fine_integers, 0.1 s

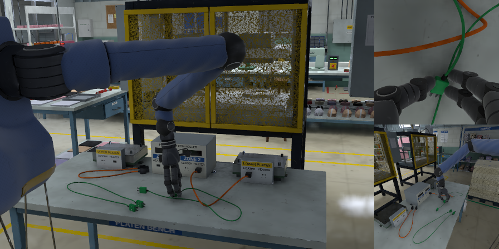R 628 -396 34, -9 -19 -98, -99 -11 12, 17, tips 0 -13 176, 15 28 178, -15 25 178. Base. Camera -834 -930 700, 92 30 -24, 31 -95 -3
62782,-39607,3431,21938,-19489,812,1713,0,-1337,17621,1517,2796,17784,-1517,2456,17815,0,0,0

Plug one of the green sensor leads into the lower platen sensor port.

63452,-39699,6355,22018,-19900,627,256,0,166,16993,1517,2870,17793,-1517,95,16897,-2,-3,1
